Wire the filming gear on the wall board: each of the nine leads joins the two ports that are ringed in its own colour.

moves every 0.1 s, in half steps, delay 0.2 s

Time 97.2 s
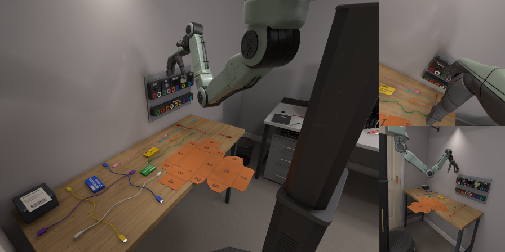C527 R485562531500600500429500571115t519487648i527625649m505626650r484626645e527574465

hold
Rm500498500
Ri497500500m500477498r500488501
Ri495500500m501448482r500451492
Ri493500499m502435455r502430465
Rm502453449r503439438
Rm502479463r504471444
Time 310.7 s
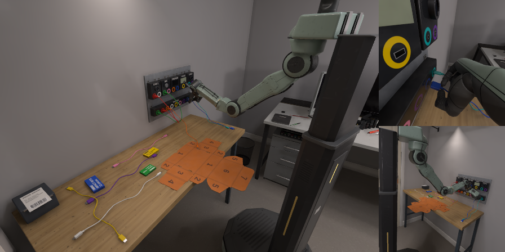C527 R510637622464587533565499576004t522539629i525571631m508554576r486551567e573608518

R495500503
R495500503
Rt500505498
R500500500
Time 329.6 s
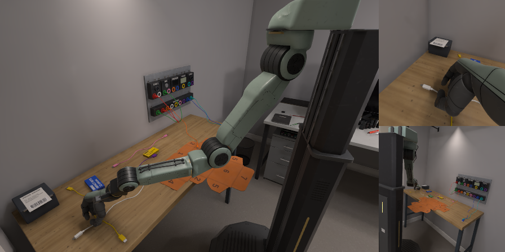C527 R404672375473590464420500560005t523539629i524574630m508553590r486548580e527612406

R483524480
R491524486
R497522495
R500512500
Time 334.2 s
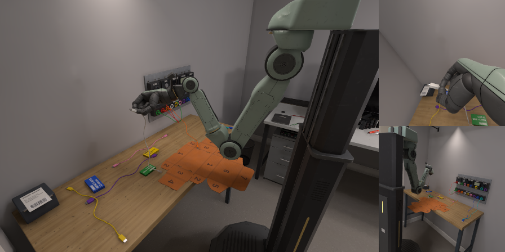C527 R448578437442548434425500566000t524549628i525562630m508554575r486552568e549625440

R514454539489504509500t502521487i504480486m500501498r500501498
R517476541493504505500t502517490i504483489
R520494544496504505500t501514492i503486491m500501499r500500499
R525502551497504503500m500500501
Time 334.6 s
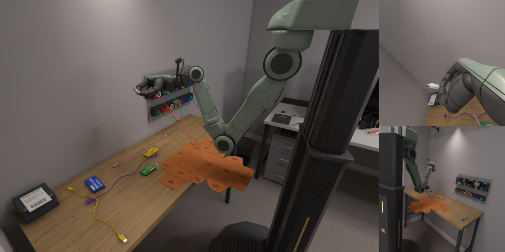C527 R451564446437537432426500568000t524548629i525562631m508554574r486553566e547622446

R530502557497504503500r500499501
R533500566496506505500
R535500573496506505500
R542500579497506503500m500500501
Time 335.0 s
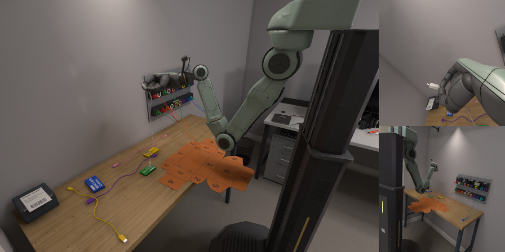C527 R456564458434534433429500570000t523548629i525562631m508555575r486552566e552623451

R548502582495508503500
R553502583496510505500
R555500580497510503500t502518489i504483488
R559500575497510503500t501517490i503484489
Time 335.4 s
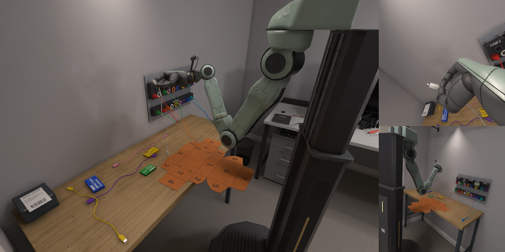C527 R466564476429529436433500574000t523548629i525562631m508555575r486552567e559624456

R563502571497510503500t502519488i504482487
R567502569497512503500t503522485i505479484
R571502564499512502500t503525483i505477482
R575502560499512502500t504527480i506475479
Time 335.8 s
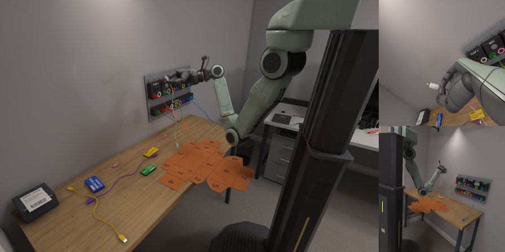C527 R479564493423526441439500579000t524548629i526562631m508555575r486552567e567624460

R578500557499512502500t505529478i507473477
R580500554500514500500
R581502550500514500500
R578502541500512500500
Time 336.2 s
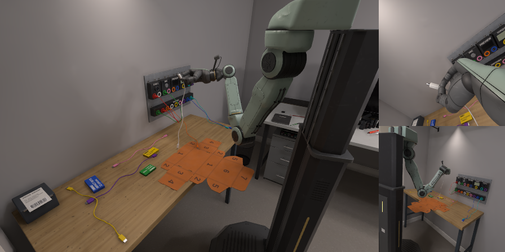C527 R496564507418524449447500585000t524548629i525562631m508555575r486552567e575624463

R572502536500512500500
R565500532500510500500
R557500529500508500500
R549500526500508500500
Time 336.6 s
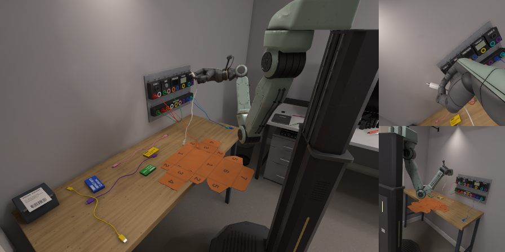C527 R513564516413524457456500590000t524548629i525562631m508555575r486552567e582624464

R541506523501508498500t504527481i506475480
R533522520502512494500t503523484i505478483m500500499
R523538520502516491500t502520488i504481487m500500498r500501498
R511548518504518490500t501516491i503485490
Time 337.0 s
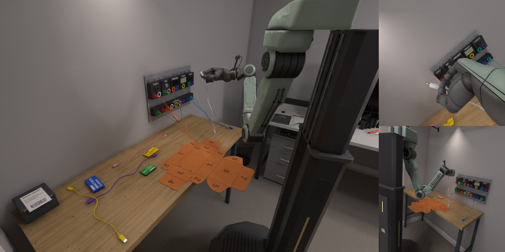C527 R524566522410525463462500593000t524548629i525562631m508555575r486552567e586625463

R503552518503518487500t501515491i503486490r500501499
R491556519503520484500m500500501r500500501
R482556524503522484500t501517490i503484489
R471556533503524481500t502520487i504482486
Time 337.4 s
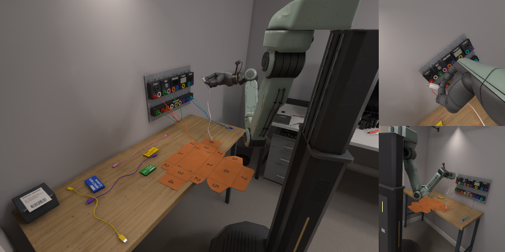C527 R526577527409533477475500597000t524548629i525562631m508555574r486552565e585628455

R462554541503528479500t503522485i505479484r500499501
R457552547503530479500t503525483i505477482m500499501
R457552550501530477500t504527480i506475479
R457554550500530479500t505530477i507473476
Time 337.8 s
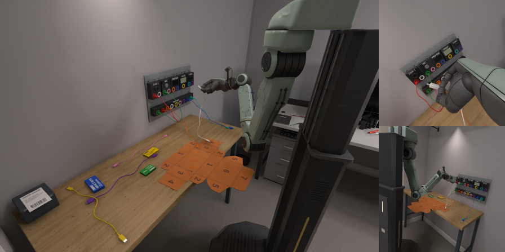C527 R519590536412547495494500600000t523548629i525562631m508555575r486552567e581629450

R457552550498530477500
R457552550497530476500
R457554550496532478500
R457556550494534476500t505529478
